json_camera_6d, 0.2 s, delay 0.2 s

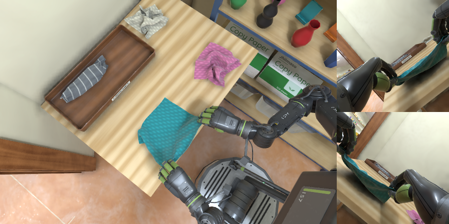R 126 34 860, -60 -6 80, -69 -46 -56, 0, tips 16 42 123, 21 55 125, 4 51 125, -12 48 121, -27 50 110. L 6 190 814, -42 -27 87, 50 73 47, 0, tips 16 -42 122, 21 -57 125, 5 -57 125, -13 -54 122, -28 -55 109. Base. Camera 933, 1 -25 -97
{"right": {"position": [0.126, 0.034, 0.860], "rotation": [-0.398, 0.887, -0.232, -0.695, -0.457, -0.555], "gripper": 0.000, "thumb": [0.016, 0.042, 0.123], "index": [0.021, 0.055, 0.125], "middle": [0.004, 0.051, 0.125], "ring": [-0.012, 0.048, 0.121], "little": [-0.027, 0.050, 0.110]}, "left": {"position": [0.006, 0.190, 0.814], "rotation": [0.759, -0.627, 0.177, 0.495, 0.732, 0.468], "gripper": 0.000, "thumb": [0.016, -0.042, 0.122], "index": [0.021, -0.057, 0.125], "middle": [0.005, -0.057, 0.125], "ring": [-0.013, -0.054, 0.122], "little": [-0.028, -0.055, 0.109]}, "base": [0.000, 0.000, 0.000]}

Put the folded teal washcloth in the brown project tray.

{"right": {"position": [0.105, 0.009, 0.821], "rotation": [-0.398, 0.888, -0.229, -0.724, -0.458, -0.516], "gripper": 0.000, "thumb": [0.017, 0.052, 0.119], "index": [0.021, 0.050, 0.123], "middle": [0.004, 0.047, 0.123], "ring": [-0.012, 0.048, 0.121], "little": [-0.027, 0.050, 0.110]}, "left": {"position": [-0.017, 0.165, 0.777], "rotation": [0.759, -0.625, 0.180, 0.513, 0.745, 0.426], "gripper": 0.000, "thumb": [0.017, -0.050, 0.119], "index": [0.021, -0.051, 0.123], "middle": [0.004, -0.055, 0.124], "ring": [-0.013, -0.054, 0.122], "little": [-0.028, -0.055, 0.109]}, "base": [0.000, 0.000, 0.000]}
